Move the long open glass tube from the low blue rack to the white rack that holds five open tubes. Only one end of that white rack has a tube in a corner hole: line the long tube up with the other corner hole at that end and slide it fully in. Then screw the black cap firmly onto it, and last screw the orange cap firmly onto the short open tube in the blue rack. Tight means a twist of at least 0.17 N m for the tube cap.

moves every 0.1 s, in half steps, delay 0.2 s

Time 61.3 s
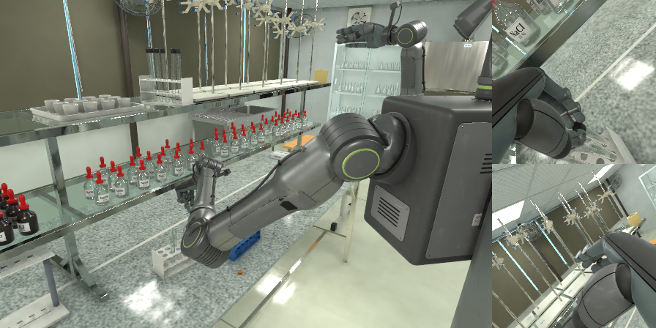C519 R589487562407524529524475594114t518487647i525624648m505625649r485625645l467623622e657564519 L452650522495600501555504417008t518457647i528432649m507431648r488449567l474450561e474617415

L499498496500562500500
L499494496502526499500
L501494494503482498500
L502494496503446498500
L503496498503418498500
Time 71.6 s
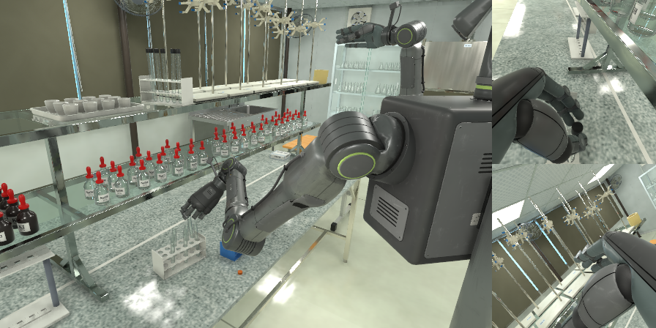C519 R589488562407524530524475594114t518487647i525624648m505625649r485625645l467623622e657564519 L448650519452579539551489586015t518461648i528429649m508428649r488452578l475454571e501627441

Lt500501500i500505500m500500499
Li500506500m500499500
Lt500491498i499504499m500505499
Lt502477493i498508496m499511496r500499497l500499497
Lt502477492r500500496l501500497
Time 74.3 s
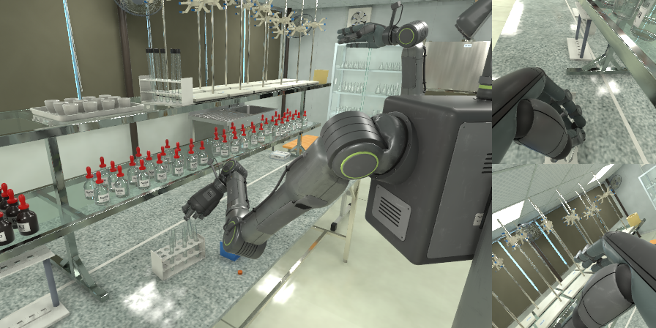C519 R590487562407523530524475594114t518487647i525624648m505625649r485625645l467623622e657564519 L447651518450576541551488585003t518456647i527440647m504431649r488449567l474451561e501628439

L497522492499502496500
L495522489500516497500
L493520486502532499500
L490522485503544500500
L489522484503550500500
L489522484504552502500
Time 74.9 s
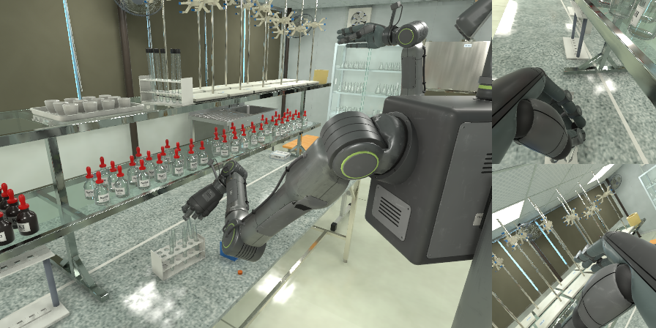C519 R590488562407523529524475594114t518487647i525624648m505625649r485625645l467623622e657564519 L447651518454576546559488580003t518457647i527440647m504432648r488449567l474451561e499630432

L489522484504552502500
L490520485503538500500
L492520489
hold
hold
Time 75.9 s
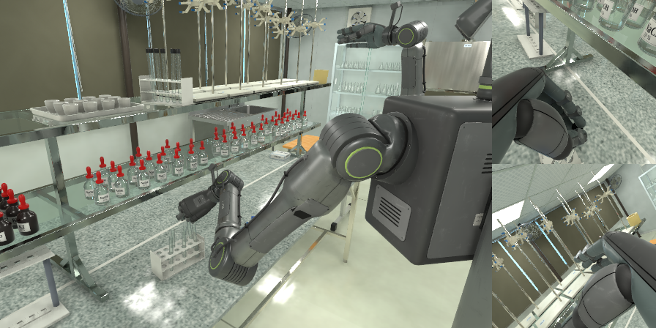C519 R590487562407523529524475594114t518487647i525624648m505625649r485625645l467623622e657564519 L446651517470573561582487556003t520458647i527440647m504434648r488449567l474451561e493632417

L488524486503546500500
L485524486503550500500
L488522486503538500500
hold
L494522492499510498500
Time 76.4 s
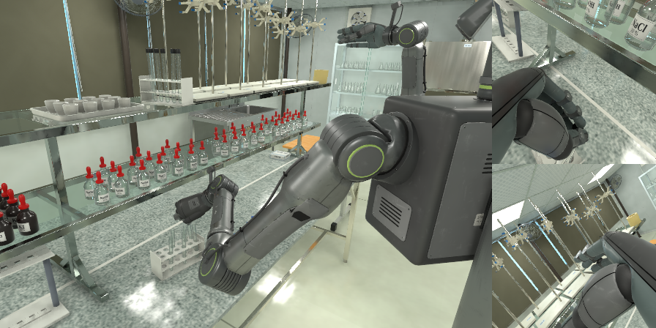C519 R590487562407523530524475594114t518487647i525624648m505625649r485625645l467623622e657564519 L446651516484571569594488533003t522459648i527440647m504435647r488449567l474451561e487630405

hold
hold
hold
L493522493499518498500
L489522491502534499500
L486522490502546499500
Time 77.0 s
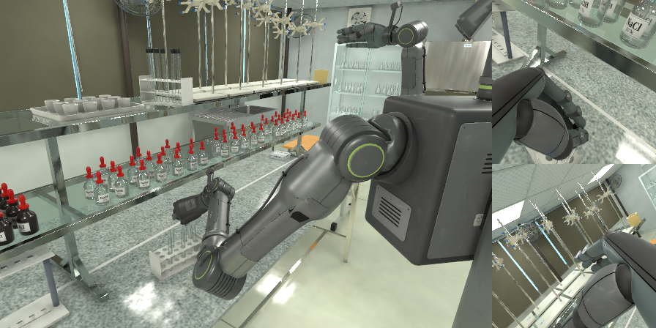C519 R590487562407523529524475594114t518487647i525624648m505625649r485625645l467623622e657564519 L445651516488570570595489528003t522459648i527440647m504435647r488449567l474451561e485629402

L485522489503550500500
L488522489502538499500
hold
hold
hold
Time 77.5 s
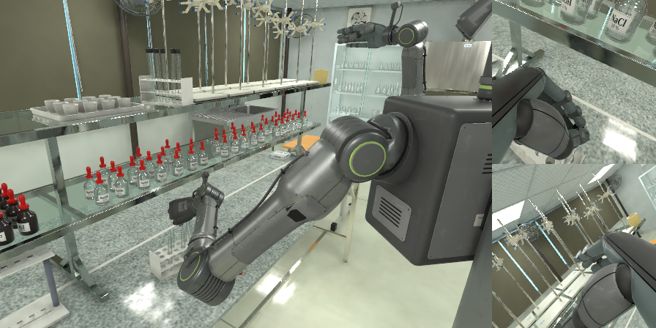C519 R590487562407523530524475594114t518487647i525624648m505625649r485625645l467623622e657564519 L445651516505569573599490503003t524459648i527440647m504436647r488449567l474451561e477623392

hold
hold
L492522491497516500500
L489522491498532501500
L486522490501546502500
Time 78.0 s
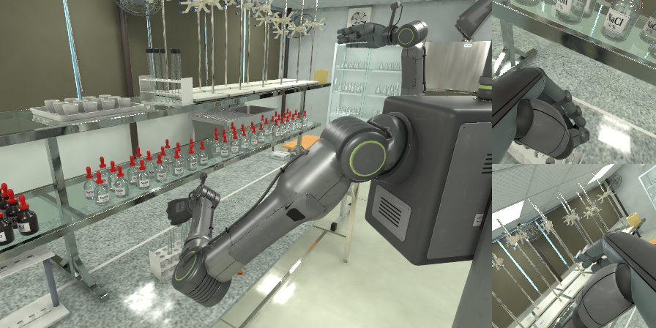C519 R590487562407523530524475594114t518487647i525624648m505625649r485625645l467623622e657564519 L445651516508568573600490499003t524458648i527440647m504436647r488449567l474451561e477623391

L483522490501548502500
L486522490500536500500t497470486i497512494m501513494
hold
L493522490497508500500
L496522491
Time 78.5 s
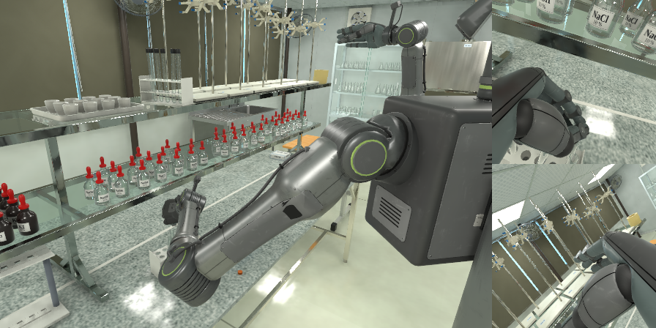C519 R590487562407523530524475594114t518487647i525624648m505625649r485625645l467623622e657564519 L444651515525567570596492473000t527452646i526439647m504439646r488449567l474451561e470615385

hold
hold
L499504496
L503488500t498472487m502510495
L503484500t496481492i499506497m502505497r500501502l501501502
Lt492500499i501494500m502494501r500501505l501501504
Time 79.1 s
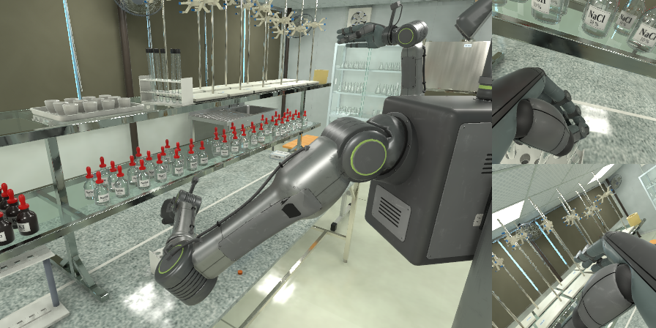C519 R589488562407524530524475594114t518487647i525624648m505625649r485625645l467623622e657564519 L444651515526567569596492472000t527451646i526439647m505439646r488449567l474451561e470615385

L506484501t491513502i502487502m502486503r500504508l501502508
Lt491516503i501486502m501486503r500502509l500501505
R509498496 Lt493517503i501489502m501489502
Lt498506501i500497500m500497500r500500503l500500502
L502500499t500501500l501501503
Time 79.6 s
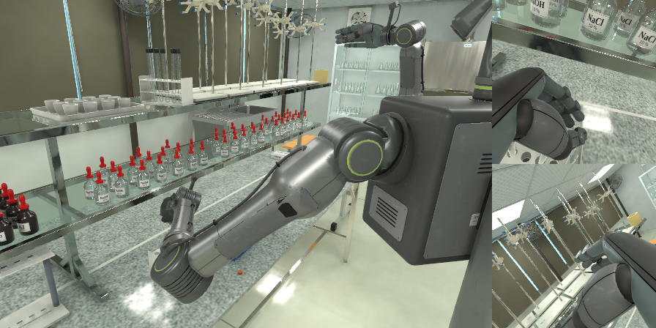C519 R589487562407524530524475594114t518487647i525624648m505625649r485625645l467623622e657564519 L444649515526568569596492472021t518463648i528424649m507424650r488452576l474453568e469614385

Lt501498500r500500501l500500502
Ll500500501
R505498497
hold
hold
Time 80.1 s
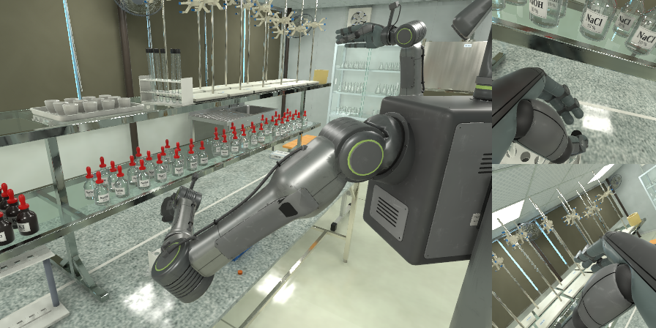C519 R589487562407524530524475594114t518487647i525624648m505625649r485625645l467623622e657564519 L444649516526568569596491472025t518465648i528423649m507423649r488452579l474453570e469614385

hold
hold
L508500497500486503500
L514502495502472506500
L520504494503460508500
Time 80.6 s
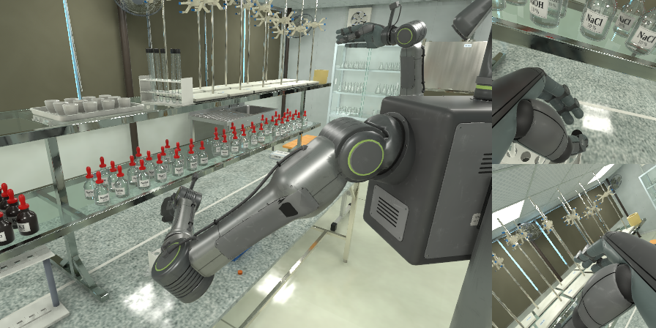C519 R589487562407524530524475594114t518487647i525624648m505625649r485625645l467623622e657564519 L444649515524568569596492475024t518465648i528423649m507423649r488452579l474453570e469614385

L523504494504456509500
L523506494504454509500t499501499
L521506495504452509500t498501499
L516504499503452505500
L513500501503452500500t498501500
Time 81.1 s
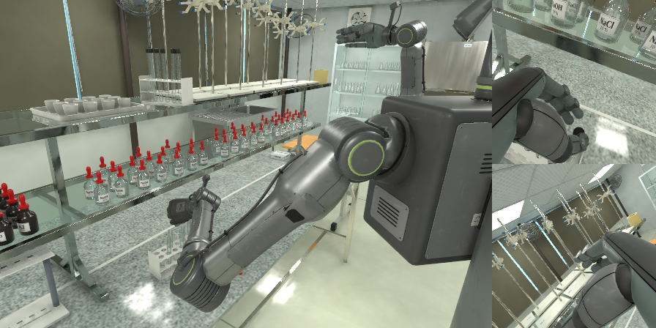C519 R589487562407524530524475594114t518487647i525624648m505625649r485625645l467623622e657564519 L446650514502567574600497500024t519465648i528423649m507423649r488452579l474453570e480626389

L511496502500452497500t500500501
L510496500501452494500
L511496502500452493500
L511496502500450493500
L509496503500450493500
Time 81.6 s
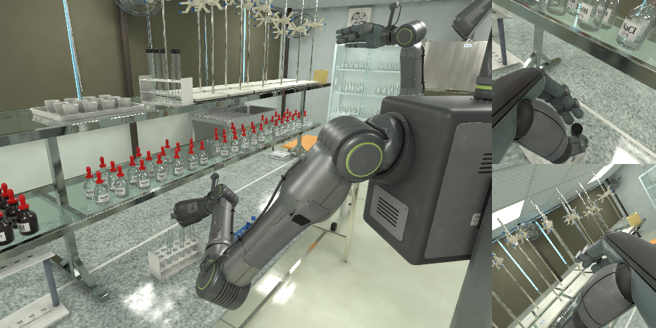C519 R589487562407524530524475594114t518487647i525624648m505625649r485625645l467623622e657564519 L447651515478567571594495535025t518465648i528423649m507423649r488452579l474453570e491634401

L509496503498452494500
L509496503499452496500
L509496503501452494500
L509496503500452493500
L508496504500452493500
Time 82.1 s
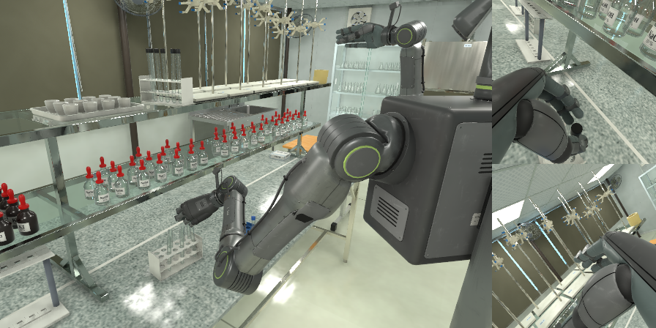C519 R589488563407524530524475594114t518487647i525624648m505625649r485625645l467623622e657564519 L447651515459568560577491563025t518465648i528423649m507423649r488452579l474453570e499636416

L508496504500452493500
L506496505498454494500
L505496504499466496500
hold
hold
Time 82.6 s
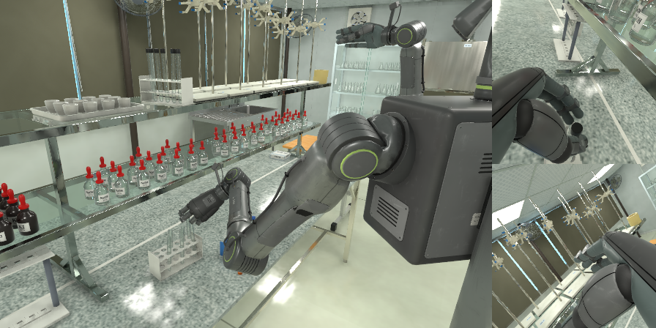C519 R589488563407524530524475594114t518487647i525624648m505625649r485625645l467623622e657564519 L447651515447571547556488582025t518465648i528423649m507423649r488452579l474453570e503633431

L502496496
hold
hold
Lt500497500i500502500m500502500
Lt500494500i500505500m500505500
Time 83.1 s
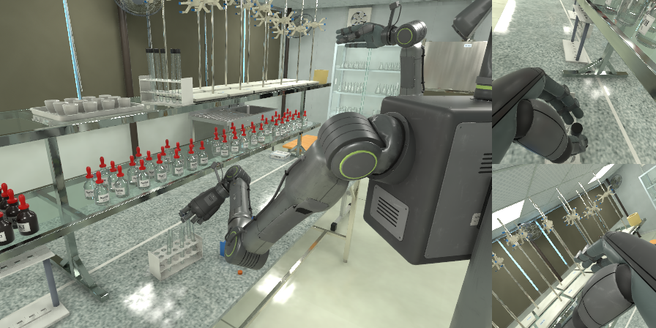C519 R589487562407524530524475594114t518487647i525624648m505625649r485625645l467623622e657564519 L447651515446571545554488583024t518465648i528423649m507423649r488452579l474453570e503632433

Lt500494500i500505500m500505500
L503496498t500494500i500505500m500505500
Lt500497500i500505500m500505500
Lt500500499i500505500m500500499
Li500505500m500500499
Lt500499499i500506500
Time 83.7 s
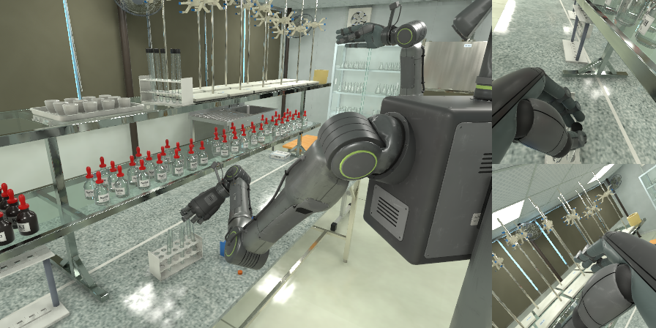C519 R589488562407524530524475594114t518487647i525624648m505625649r485625645l467623622e657564519 L448651515446571545554488583013t518460649i528431649m507428650r488452579l474453570e503632433

Lt501494499i499502499m500503499
Lt502484496i498506497m500507497r500500497l501500498
Lt502481494i498507496m500508496r500500496l501499497
Lt502480493i498510496m499510496
Lt503477491i498510496m499512495r500500496l501499497
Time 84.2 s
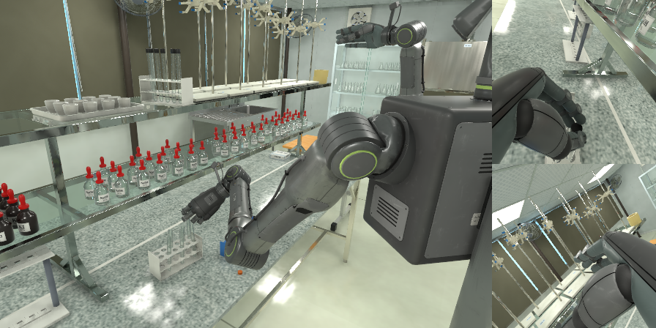C519 R589488562407524530524475594114t518487647i525624648m505625649r485625645l467623622e657564519 L448651515446571545554488583009t518458648i528434649m507428649r488452577l475453569e503632433

Lt503476490i498509496m499513494l500499497
Lt503473489m500516493r500500497
Lt504470487i499507497m499518491r500499497l500500497
Lt504467485i498509496m499520490r500499497l500499497
Lr500499497
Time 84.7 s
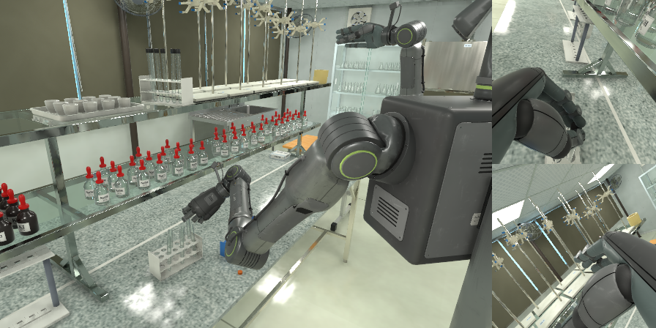C519 R589488563407524530524475594114t518487647i525624648m505625649r485625645l467623622e657564519 L448651515446571545554488583005t517456647i527440647m507428649r488452572l475451565e503632433

Lm500521490r500499497l500499498
hold
hold
L497498500499500498500i498508497r499498499l500500499
L491496501498500494500
L487496502496500491500
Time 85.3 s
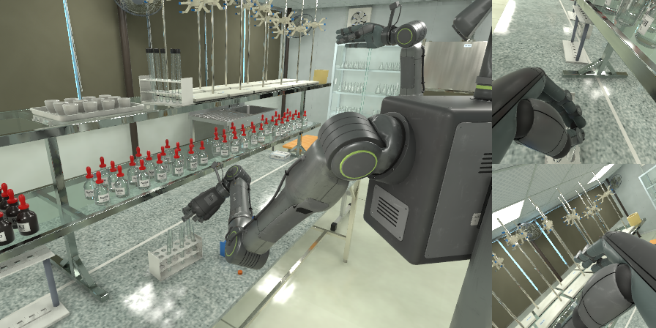C519 R589488562407524530524475594114t518487647i525624648m505625649r485625645l467623622e657564519 L448651515446571545554488583003t517455647i527440647m507428649r489450567l474450561e503632433

L484496501495500489500
L484496501495500489500
L486498500495500489500
L487504499
L492510499t504471487i499505498m499520490r500500499
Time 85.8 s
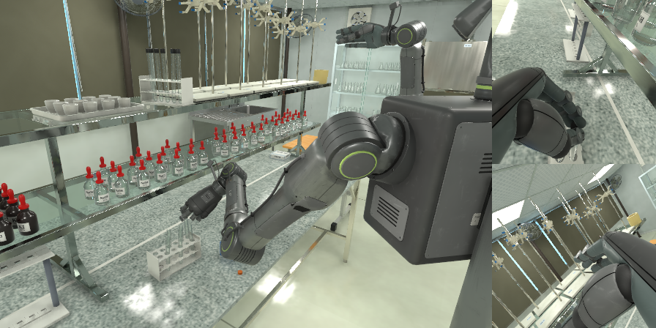C519 R589488562407524530524475594114t518487647i525624648m505625649r485625645l467623622e657564519 L445650516450575543553488584003t517455647i527441647m507428649r488449567l474450560e499629435

L495516496t504467485i498506497m499522489
L495522493
hold
L497522495i498505498m497522488
L497522495498500497500t505466484i497510495m497519491
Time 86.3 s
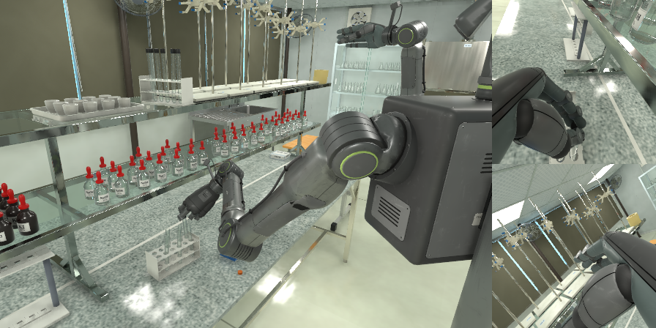C519 R590487562407523530524475594114t518487647i525624648m505625649r485625645l467623622e657564519 L444651516451576542553488584003t517456647i527441646m509428649r488449566l474450560e498628435

hold
hold
hold
hold
L495522493
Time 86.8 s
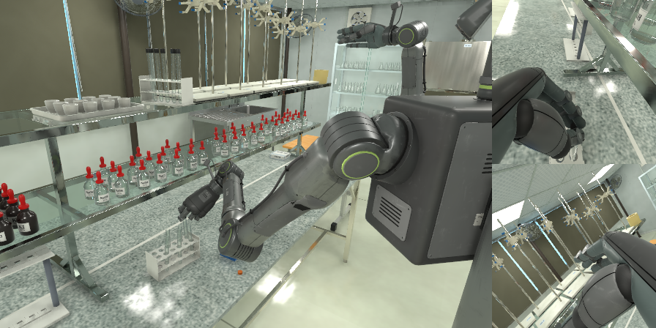C519 R590487562407523529524475594114t518487647i525624648m505625649r485625645l467623622e657564519 L444651516451576542553488584003t517456647i527441646m507429648r488449566l474450560e498628435

L494522492
hold
hold
hold
L495520489499516498500
L493520486502532499500
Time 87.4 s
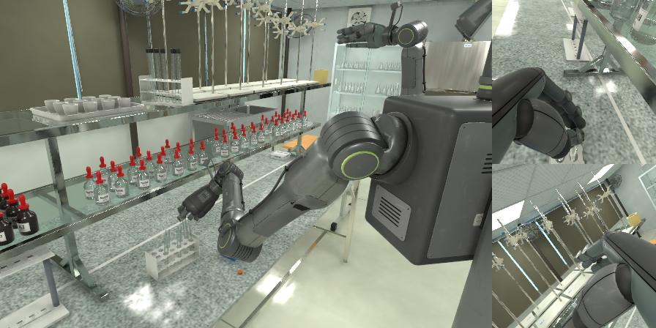C519 R590487562407523530524475594114t518487647i525624648m505625649r485625645l467623622e657564519 L443651516451576542554488584003t517456647i527441646m507429648r488449566l474450560e498628435

L490522482503546500500
L487522482504550502500
L487522482504552502500
L487520485504550502500
L491520487501538502500
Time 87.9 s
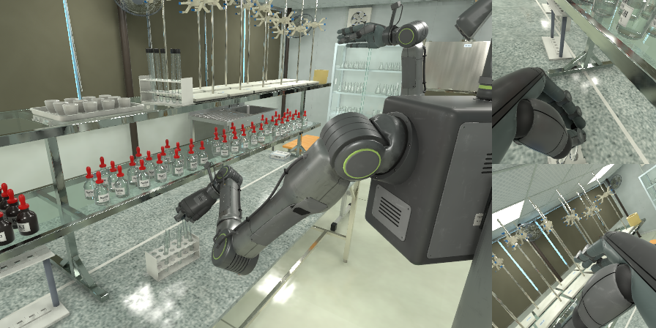C519 R590487562407523530524475594114t518487647i525624648m505625649r485625645l467623622e657564519 L443651515464574557576487564004t519458648i526442646m507431647r488449566l474450560e493631421

hold
hold
L497520492498504497500
hold
hold
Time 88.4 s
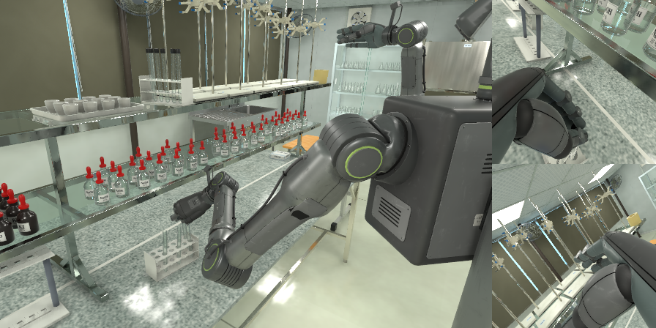C519 R590487562407523529524475594114t518487647i525624648m505625649r485625645l467623622e657564519 L442651514471573562584488553003t521458648i526442646m506432647r488449566l474450560e490631413

hold
L493522490499516498500
L490522490500532500500
L488522486501546502500
L488522486501550502500
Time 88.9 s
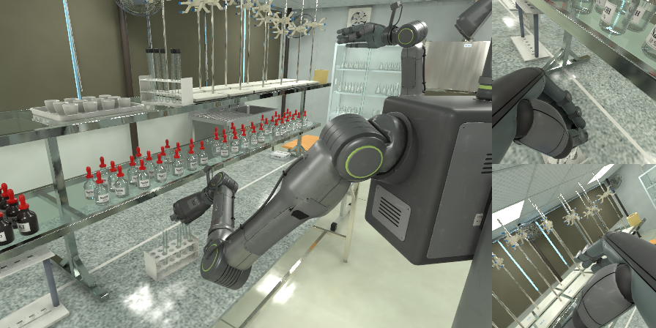C519 R590487562407523529524475594114t518487647i525624648m505625649r485625645l467623622e657564519 L442651514475572565587488548003t522459648i526442646m506433647r488449566l474450560e488630410

L489522488500538500500
L492522489
L496522491499510498500
Lt499463483m500511495
hold
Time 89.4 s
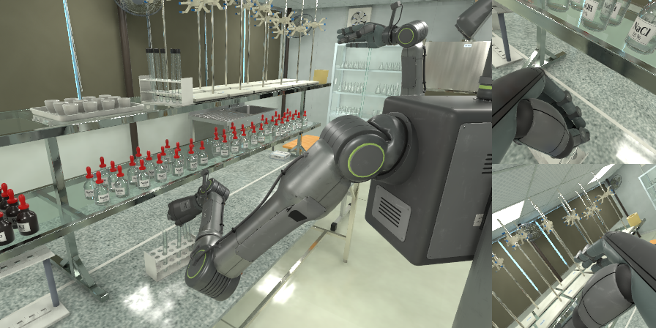C519 R590487562407523530524475594114t518487647i525624648m505625649r485625645l467623622e657564519 L442651514489571570596489527002t524459648i526442646m507435646r488449566l474450560e482627399

hold
hold
L502504496
L506488501t498469486i498509496
L507484503t496478491i499503498m500506496r500501502l501501502
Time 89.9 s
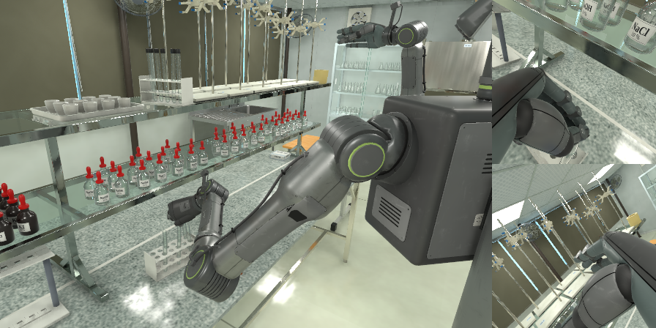C519 R590487562407523530524475594114t518487647i525624648m505625649r485625645l467623622e657564519 L442651514489570570596489526000t526454647i526442646m507435647r488449566l474450560e482627399

Lt494499499i501492501m500496499r500502508l501502504
Lt493513502i502486502m500489501r500502507l501502509
Lt493514502i502486503m501489502r500502509l500502505
Lt495515502i501491502
Lm500498501r500500502l500500502
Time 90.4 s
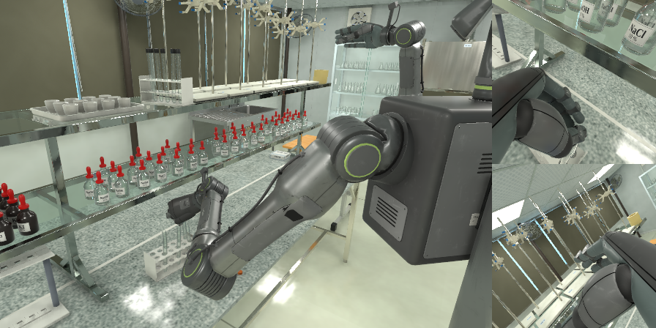C519 R589487562407524529524475594114t518487647i525624648m505625649r485625645l467623622e657564519 L442649514490571569596488526017t520460648i528427649m507425649r488452575l474453568e481626400

Lt499502500r500500501
Lt500499500r500500501l501500502
Ll501500502
hold
Lt500499500
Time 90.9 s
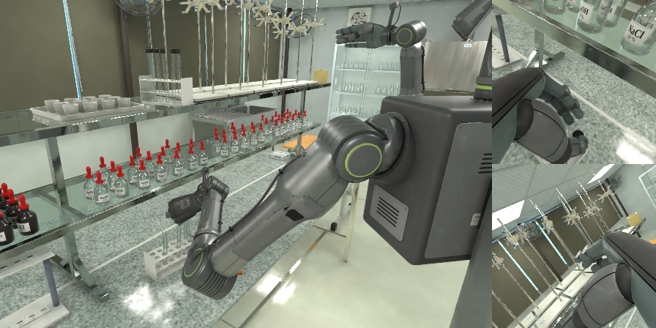C519 R589488563407524529524475594114t518487647i525624648m505625649r485625645l467623622e657564519 L442649514490571569596488526025t518466648i528424649m507423650r488452579l475453570e481626400

hold
hold
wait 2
L510500500499488508500
L516502501498478518500
L522506504498468526500
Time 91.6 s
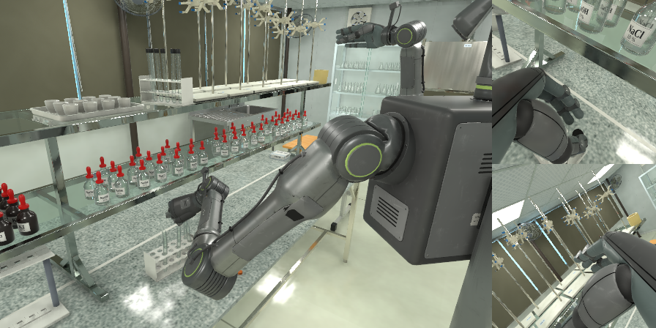C519 R589487562407524530524475594114t518487647i525624648m505625649r485625645l467623622e657564519 L442649514489571569596489527024t518465648i528424649m507423650r488452579l475453571e482627400

L523508506496464529500
L523508506497462531500
L522510507498460528500
L518508505498456518500
L515502507500454510500
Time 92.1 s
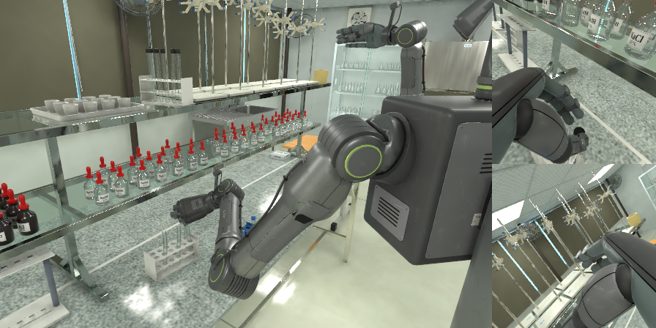C519 R589488563407524530524475594114t518487647i525624648m505625649r485625645l467623622e657564519 L445651515459567561586507550024t518465648i528424649m507423650r488452579l475453571e499637411

L512496504501452502500
L511496505502452499500
L509496506502450496500
L506496505502450496500
L506496505502450496500
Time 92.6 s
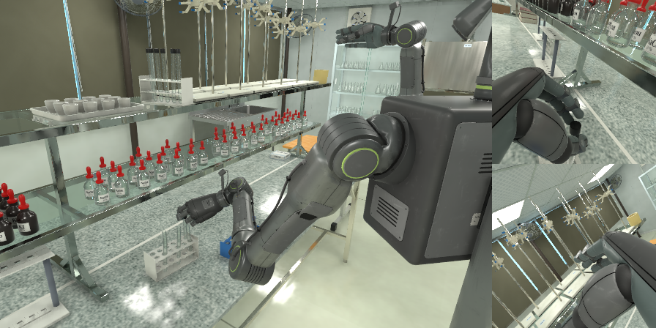C519 R589487562407524530524475594114t518487647i525624648m505625649r485625645l467623622e657564519 L446651515442566547568508573024t518465648i528424649m507423650r488452579l475453571e507637427

L506496505502454496500
L507494503500466497500
hold
hold
hold
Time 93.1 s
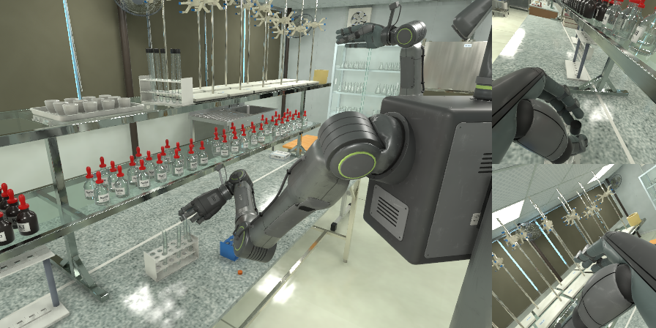C519 R589488563407524530524475594114t518487647i525624648m505625649r485625645l467623622e657564519 L446651516433567531546505588024t518465648i528424649m507423650r488452579l475453571e509631441

hold
hold
Lt500498500i500502500m500503500
Lt500495500i500506500m500506500
Lm500506500
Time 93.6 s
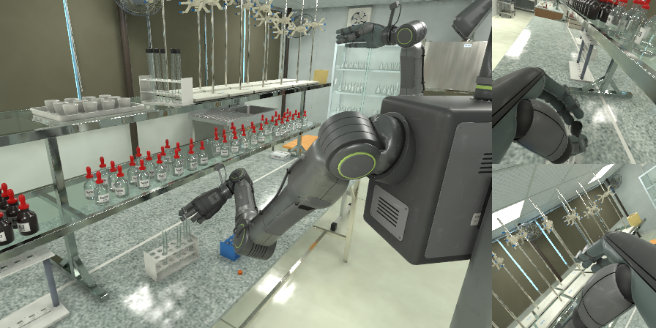C519 R589487562407524530524475594114t518487647i525624648m505625649r485625645l467623622e657564519 L446651516433568530545506589023t518465648i528424649m507424650r488452579l475453571e509631442

Lt500495500i500506500m500506500
Lt500496500i500506500m500506500
Lt500501500i500506500m500501499
Li500507500
L502498499t501491498i499504499m500506498
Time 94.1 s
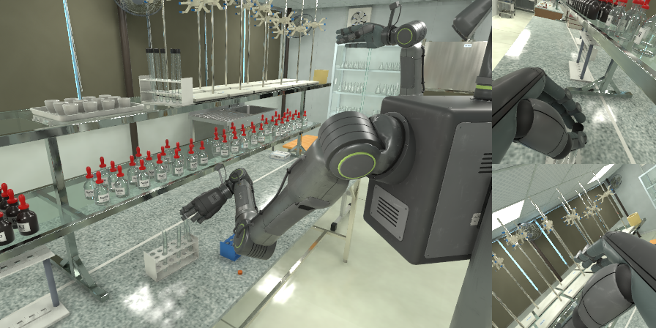C519 R589487562407524530524475594114t518487647i525624648m505625649r485625645l467623622e657564519 L446651516433568530545506589012t518462649i529434650m507430650r488452579l475453571e509631442

Lt502477493i497509496m499512496r500500497l500500497
Lt502475492i497509495m499512495r500500496l501500497
Lt502474491i497511495m499514494l501500497
Lt502473489m499516492r500500496l501499497
Lt502470487i498510496m499518491
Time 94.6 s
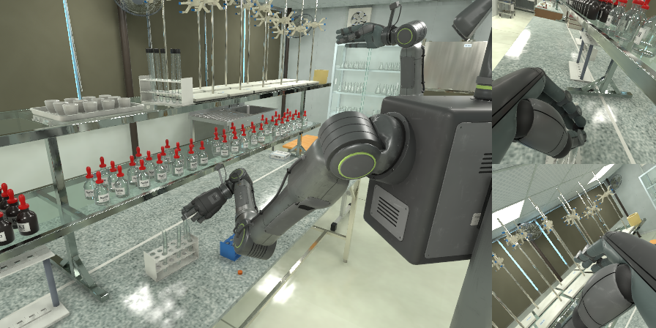C519 R589488562407524530524475594114t518487647i525624648m505625649r485625645l467623622e657564519 L446651516433568530545506589004t519458648i527439648m507432650r488452575l475453568e509631442

Lt503467485i498511495m500519490r500500497l500500497
L502498499502500499500t503466484i498512494m501520489r500499497l500500497
Lt502465484m499521489r500499497
Lr500499497l500499497
hold
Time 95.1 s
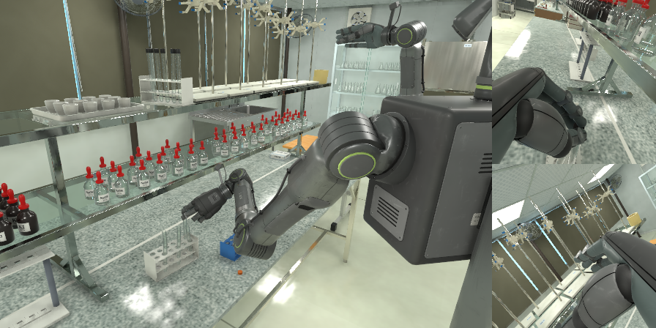C519 R589488563407524530524475594114t518487647i525624648m505625649r485625645l467623622e657564519 L446651516433568530545506589003t520457648i529440647m510432649r488452570l475452563e509631442

Li496510495r500499498l500499498
L503496498
hold
L495496496499500496500i496510496r499498499l500499500
L488494496499502491500
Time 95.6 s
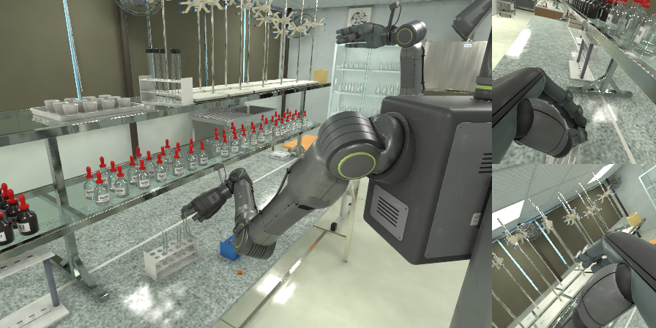C519 R589488562407524530524475594114t518487647i525624648m505625649r485625645l467623622e657564519 L446651516433568530545505589003t521457648i529439648m511432649r489451568l474451561e509631442

L482492495499502488500
L481494497500502486500
L479494495500500486500
L479494495500500486500
L484500494499500488500t499464483m495522488
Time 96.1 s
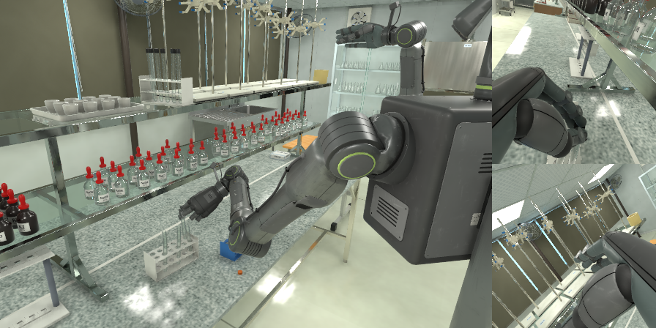C519 R589488562407524529524475594114t518487647i525624648m505625649r485625645l467623622e657564519 L443651516439573530546502589003t521457648i528439648m510432649r488449567l474450561e504628442

L488506494
L493512493i497509496
L495518493
L497518492
hold
